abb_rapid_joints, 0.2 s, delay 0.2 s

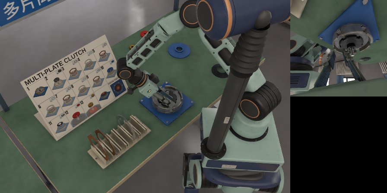R joints -46 53 33 100 -38 82 -11, 218 289 82, 7 -67 -74, 94 29 -17, 28. Torso joints 350. Base. Camera -616 339 1130, 63 4 -78, 7 -100 0
MoveAbsJ [-45.6,52.6,33.4,100.4,-38.1,82.2,-10.7], vmax, fine, tool0;
g_MoveTo 28.4;
Set_torso [349.7];
Set_base [0.0,0.0,0.0];

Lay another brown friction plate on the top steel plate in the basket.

MoveAbsJ [-40.3,49.0,40.4,100.0,-32.7,79.3,-15.5], vmax, fine, tool0;
Set_torso [348.8];
Set_base [-0.1,-0.1,0.0];
